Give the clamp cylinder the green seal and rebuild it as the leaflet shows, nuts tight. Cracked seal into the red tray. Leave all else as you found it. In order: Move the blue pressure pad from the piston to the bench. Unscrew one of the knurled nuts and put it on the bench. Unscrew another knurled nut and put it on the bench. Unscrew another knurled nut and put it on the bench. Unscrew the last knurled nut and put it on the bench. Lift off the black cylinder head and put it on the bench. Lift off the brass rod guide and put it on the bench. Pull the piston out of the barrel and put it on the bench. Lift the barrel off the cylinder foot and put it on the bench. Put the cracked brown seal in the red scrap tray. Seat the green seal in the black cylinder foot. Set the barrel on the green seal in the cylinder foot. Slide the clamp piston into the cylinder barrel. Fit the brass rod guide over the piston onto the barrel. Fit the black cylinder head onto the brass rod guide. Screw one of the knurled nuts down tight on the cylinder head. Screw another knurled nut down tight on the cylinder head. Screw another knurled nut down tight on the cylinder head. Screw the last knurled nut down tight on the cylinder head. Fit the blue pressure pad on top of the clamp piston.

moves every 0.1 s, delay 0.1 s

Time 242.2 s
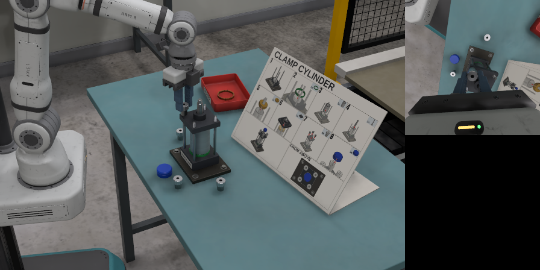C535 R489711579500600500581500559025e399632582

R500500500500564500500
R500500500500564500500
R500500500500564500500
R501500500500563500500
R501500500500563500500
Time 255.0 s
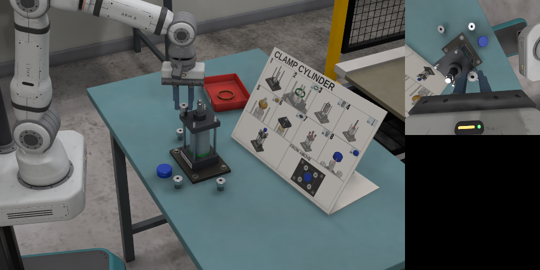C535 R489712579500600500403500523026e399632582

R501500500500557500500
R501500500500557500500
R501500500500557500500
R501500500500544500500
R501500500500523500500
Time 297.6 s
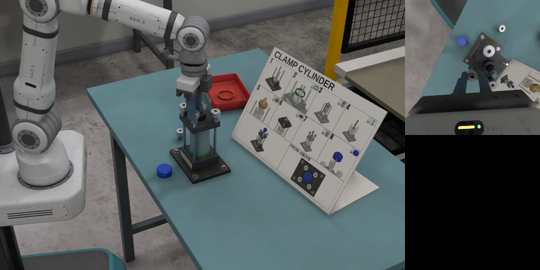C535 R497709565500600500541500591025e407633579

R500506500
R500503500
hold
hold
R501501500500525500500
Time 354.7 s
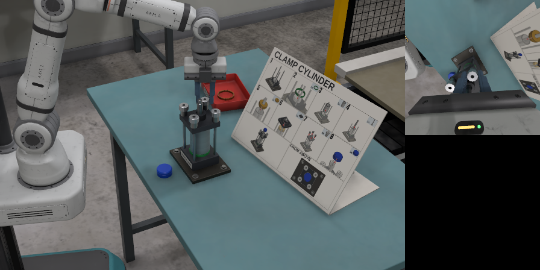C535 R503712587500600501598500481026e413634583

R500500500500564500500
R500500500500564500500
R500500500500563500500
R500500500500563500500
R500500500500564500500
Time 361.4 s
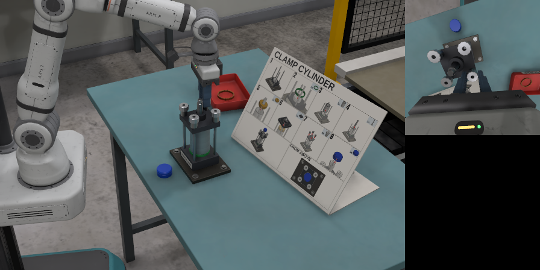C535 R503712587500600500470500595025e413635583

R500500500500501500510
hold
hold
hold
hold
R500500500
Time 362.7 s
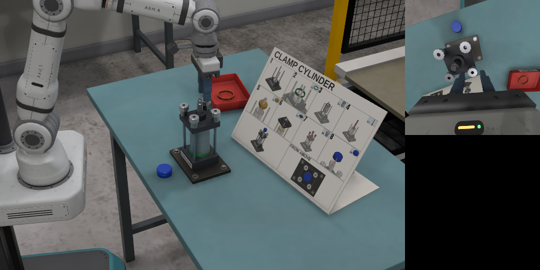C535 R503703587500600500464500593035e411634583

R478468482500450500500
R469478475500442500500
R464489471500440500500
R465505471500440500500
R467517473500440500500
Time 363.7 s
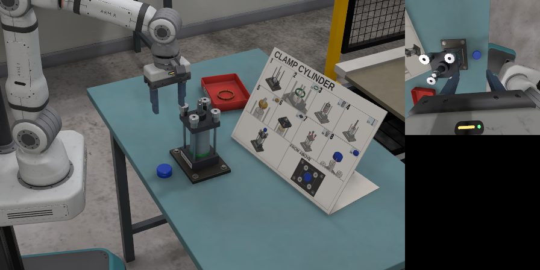C535 R479709566501600500426500433064e389631581

R494548494500440500500
R495547496500440500500
R497546498500441500500
R498543499499449500500
R499538499499460500500
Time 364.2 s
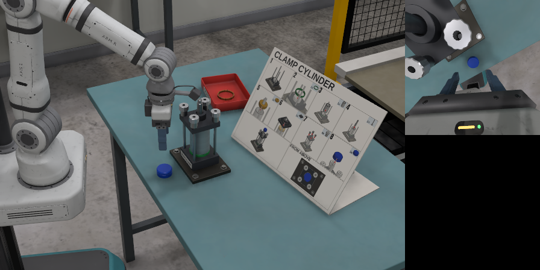C535 R476733564500600501520501402064e397631580

R499531499500477500500
R499526500
R499515500500499499500
R499506500
hold
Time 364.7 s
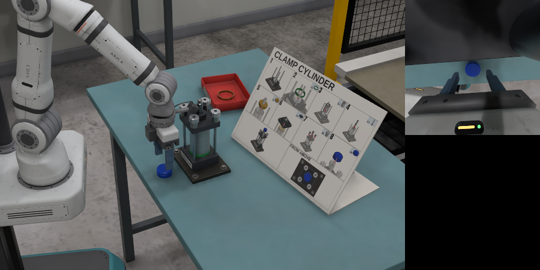C535 R476746563500600500546500411064e402632578

hold
hold
R501506500
R501513500500500501500
R501519500
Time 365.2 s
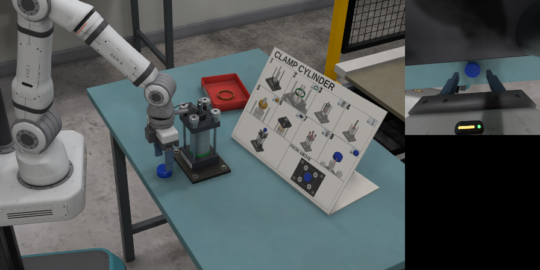C535 R476748563500600500546500411064e404632578

R500520500
R499517500
R499511500
R500505500
hold
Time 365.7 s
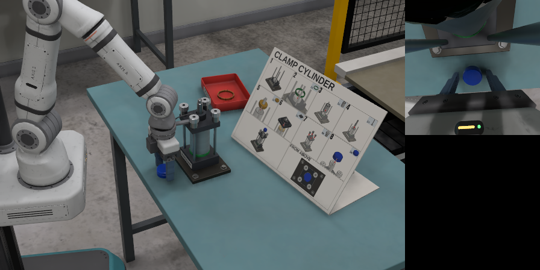C535 R476755563499600500546500411064e409634577

hold
R500500500500500500466
hold
hold
hold
hold
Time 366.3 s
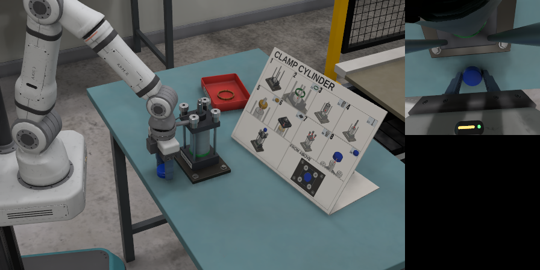C535 R476755563499600500546500411044e409634577

hold
R500499500
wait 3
R500488500
R500474500
R500459500
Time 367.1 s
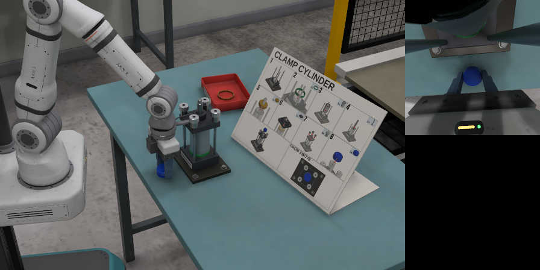C535 R476752563499600500546500411043e406633578

R502452501
R505448502500500500500
R507447504
R510447505
R514448507
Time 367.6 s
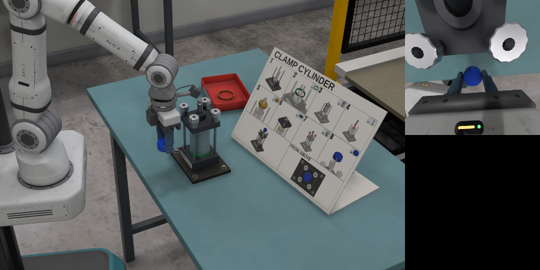C535 R478728564500600500546500411043e394631580

R518451509
R522453511
R527457514
R531462516
R533472516
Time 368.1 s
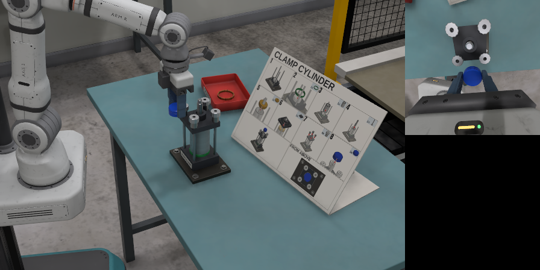C535 R490702571500600500546500411043e399632581

R531482515
R523496511
R515507508
hold
R502504501
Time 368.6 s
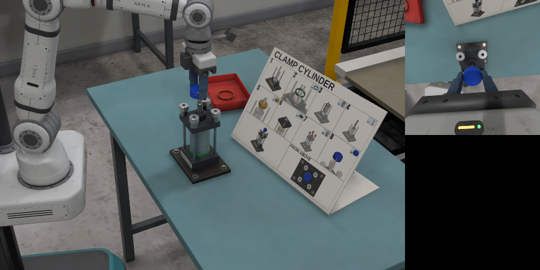C535 R500699576499600500546500411043e408633581

hold
hold
hold
R500504500
R500508500
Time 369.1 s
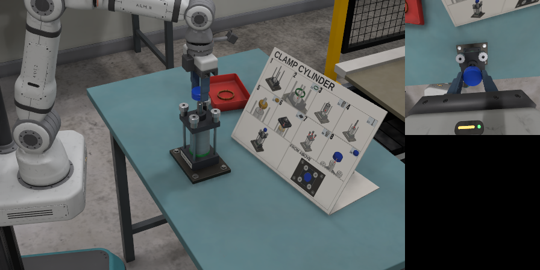C535 R500701576500600500546500411043e408633581

R500511500
R500511500
R499507500
R500503500
hold
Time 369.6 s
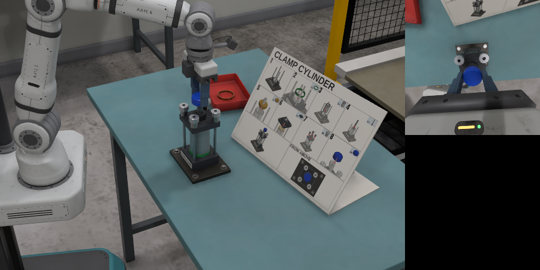C535 R500704576500600500546500411043e409633581

hold
R500504500
R500507500
R500510500
R500512500500500500500
R500512500
hold
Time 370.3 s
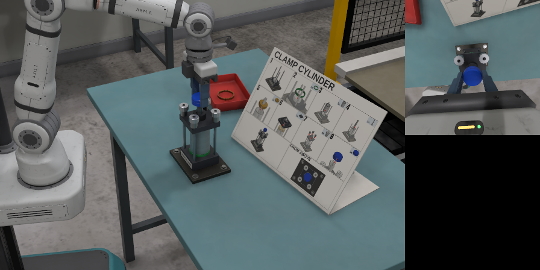C535 R500704576501600500546500411043e408633581

hold
R500507500
R499502500
R499501500
R499500500500500501521
hold
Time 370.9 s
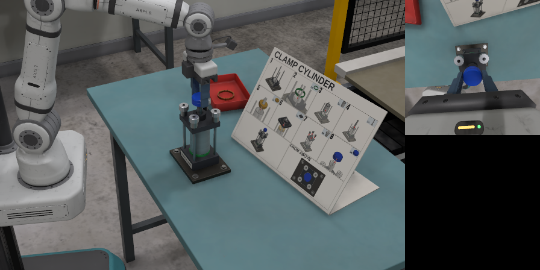C535 R500704576501600500546500411043e408633581

hold
hold
hold
hold
hold
hold
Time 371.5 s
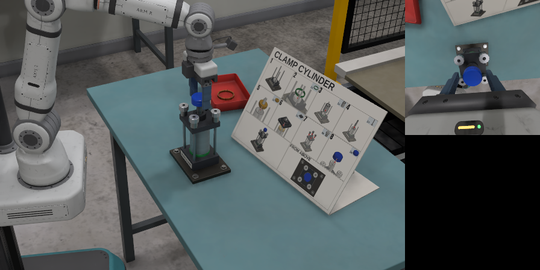C535 R500704576500600500546500411064e409633581

R498493498500500500540
R495485497500500500540
R491476496500500500540
R489471495500500500540
R488468494500500500533
R488468494
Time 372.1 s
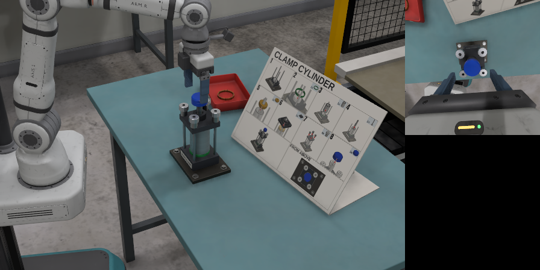C535 R496693574500600500546500411095e404632581

R489471494
R490474495
R492479496
R494484497
R497491498
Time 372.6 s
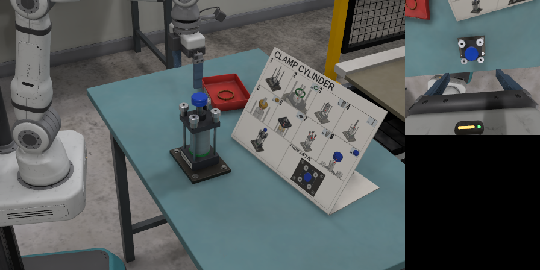C535 R491680572500600500546500411110e400632580

hold
hold
hold
hold
hold
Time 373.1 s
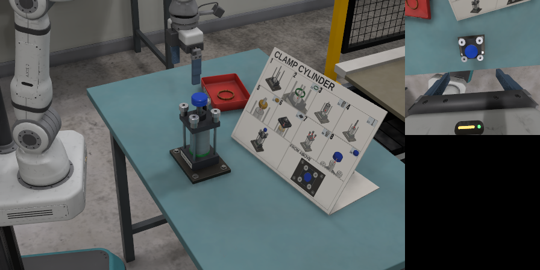C535 R491680571500600500546500411110e400632580

hold
hold
hold
hold
hold
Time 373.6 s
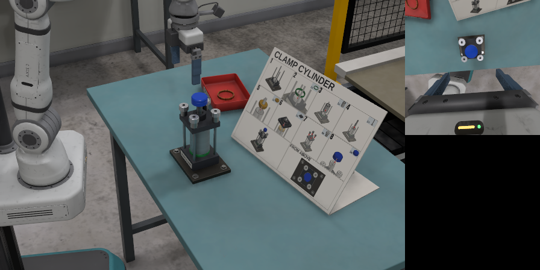C535 R491680571500600500546500411110e400632580

done
